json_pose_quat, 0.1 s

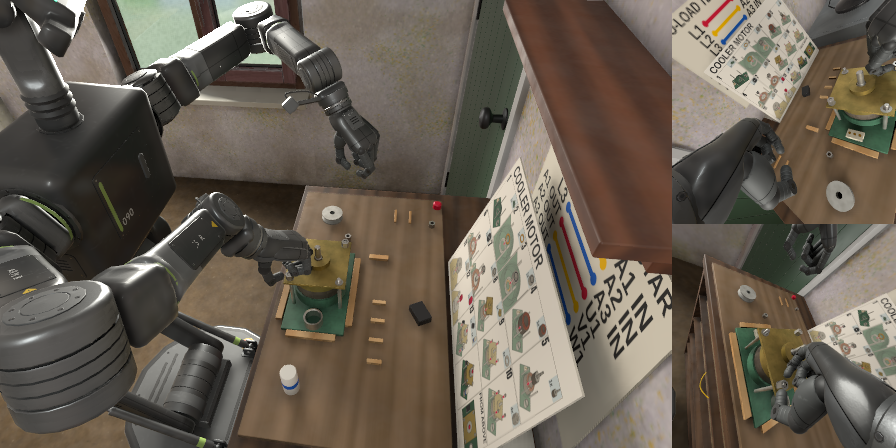R 364 -44 105, 8 -10 -99, 72 69 -1, 10, tips 17 29 106, 18 64 108, 7 44 74, -10 40 66, -22 39 60. L 455 207 164, 0 0 -100, -82 57 0, 9, tips 17 -30 106, 18 -64 108, 6 -43 74, -10 -40 66, -22 -39 60. Base. Camera 546 -530 744, -13 70 -70, 99 15 -3
{"right": {"position": [0.364, -0.044, 0.105], "rotation": [0.056, 0.390, 0.919, -0.029], "gripper": 0.010, "thumb": [0.017, 0.029, 0.106], "index": [0.018, 0.064, 0.108], "middle": [0.007, 0.044, 0.074], "ring": [-0.010, 0.040, 0.066], "little": [-0.022, 0.039, 0.060]}, "left": {"position": [0.455, 0.207, 0.164], "rotation": [0.001, 0.463, -0.886, 0.000], "gripper": 0.009, "thumb": [0.017, -0.030, 0.106], "index": [0.018, -0.064, 0.108], "middle": [0.006, -0.043, 0.074], "ring": [-0.010, -0.040, 0.066], "little": [-0.022, -0.039, 0.060]}, "base": [0.000, 0.000, 0.000]}

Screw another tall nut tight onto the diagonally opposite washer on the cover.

{"right": {"position": [0.364, -0.044, 0.102], "rotation": [0.056, 0.390, 0.919, -0.028], "thumb": [0.018, 0.029, 0.106], "index": [0.018, 0.065, 0.108], "little": [-0.021, 0.039, 0.060]}, "left": {"position": [0.455, 0.206, 0.164], "index": [0.018, -0.065, 0.109], "little": [-0.021, -0.039, 0.059]}}
